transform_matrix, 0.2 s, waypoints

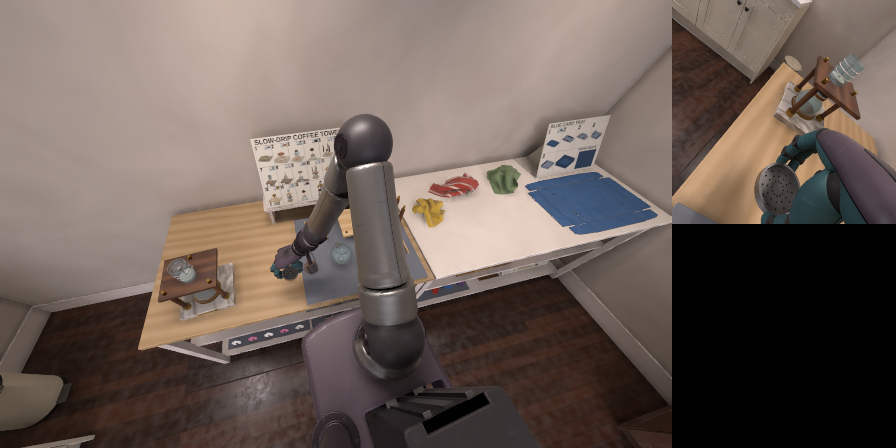R 400 178 153, 1 0 -100, 11 99 0, 52, tips 16 13 124, 24 80 126, 7 80 125, -10 43 56, -22 42 51. Base. Camera 13 130 919, 57 -19 -80, -32 -95 0
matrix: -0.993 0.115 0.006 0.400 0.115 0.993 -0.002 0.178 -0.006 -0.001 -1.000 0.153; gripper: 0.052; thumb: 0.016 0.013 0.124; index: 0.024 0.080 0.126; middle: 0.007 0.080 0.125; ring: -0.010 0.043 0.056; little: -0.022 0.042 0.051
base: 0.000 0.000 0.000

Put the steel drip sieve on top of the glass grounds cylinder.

matrix: -0.993 0.121 0.006 0.415 0.121 0.993 -0.001 0.236 -0.006 0.000 -1.000 0.190; gripper: 0.037; thumb: 0.016 0.022 0.123; index: 0.024 0.075 0.125; middle: 0.006 0.075 0.124; little: -0.021 0.042 0.051
